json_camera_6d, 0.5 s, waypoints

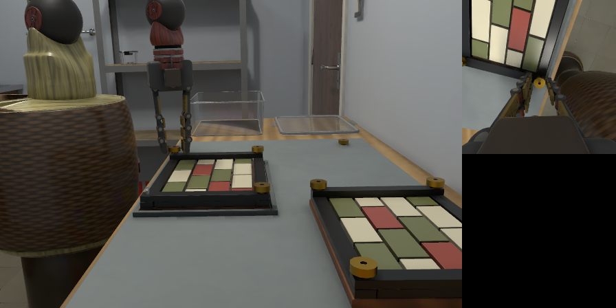R -125 -24 939, 4 97 24, -96 10 -26, 33. Camera 268, -3 -97 -24
{"arm": {"position": [-0.125, -0.024, 0.939], "rotation": [0.272, 0.219, -0.937, -0.962, 0.098, -0.256], "gripper": 0.033}}

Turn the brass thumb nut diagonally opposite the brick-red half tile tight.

{"arm": {"position": [-0.126, -0.025, 0.939], "rotation": [0.987, 0.004, -0.159, -0.156, 0.240, -0.958], "gripper": 0.033}}
